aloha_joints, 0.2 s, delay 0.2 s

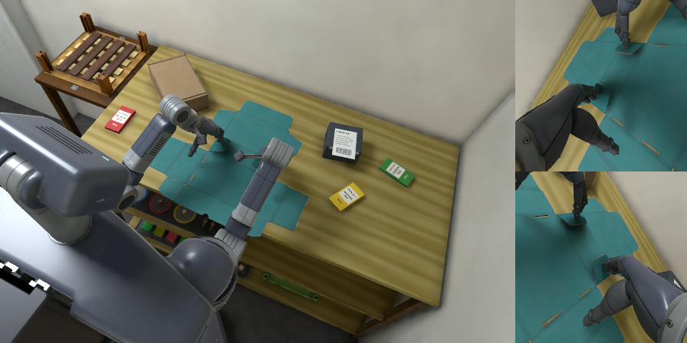R joints -11 35 15 91 5 -101 -29, 534 -160 49, -14 -9 -99, 87 46 -17, 96, tips 15 -12 123, 24 110 123, 4 106 126, -13 107 122, -28 104 102. L joints -9 37 -9 87 10 -96 -7, 534 57 49, -14 8 -99, -87 46 17, 96, tips 15 12 123, 26 -110 123, 4 -107 126, -13 -107 122, -28 -104 102. Torso joints 543. Base. Camera -67 -345 1053, 50 18 -85, 43 -90 7
[-0.151, 0.644, -0.162, 1.524, 0.174, -1.679, -0.121, 1.00, 0.015, 0.012, 0.123, 0.026, -0.110, 0.123, 0.004, -0.107, 0.126, -0.013, -0.107, 0.122, -0.028, -0.104, 0.102, -0.189, 0.614, 0.253, 1.585, 0.086, -1.758, -0.509, 1.00, 0.015, -0.012, 0.123, 0.024, 0.110, 0.123, 0.004, 0.106, 0.126, -0.013, 0.107, 0.122, -0.028, 0.104, 0.102, 0.543, 0.000, 0.000, 0.000]

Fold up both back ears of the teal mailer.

[-0.206, 0.652, -0.229, 1.457, 0.082, -1.645, -0.089, 1.00, 0.015, 0.012, 0.123, 0.022, -0.106, 0.124, 0.004, -0.107, 0.126, -0.013, -0.107, 0.122, -0.028, -0.104, 0.102, -0.245, 0.584, 0.179, 1.562, -0.016, -1.695, -0.473, 1.00, 0.015, -0.012, 0.123, 0.023, 0.106, 0.124, 0.004, 0.107, 0.126, -0.013, 0.107, 0.122, -0.028, 0.104, 0.102, 0.544, 0.000, 0.000, 0.000]
